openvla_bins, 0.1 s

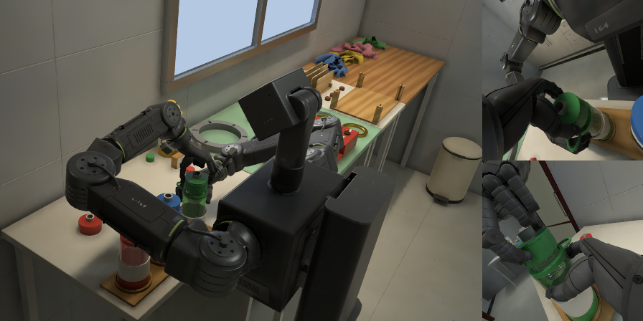R -128 105 1374, -5 76 -65, -99 -12 -6, 61, tips 12 3 104, 19 76 105, 5 76 105, -8 35 47, -18 35 43. L -119 49 1332, -13 85 52, -98 -2 -21, 56, tips 15 -5 104, 20 -74 105, 5 -73 105, -9 -36 47, -18 -35 43. Base. Camera 1736, 13 -85 -51

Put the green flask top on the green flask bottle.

128 128 128 128 128 128 146 128 128 128 128 128 128 128 128 128 128 128 128 128 128 128 128 128 128 129 126 126 182 128 128 128 128 127 128 128 128 128 128 128 128 128 128 128 128 128 128
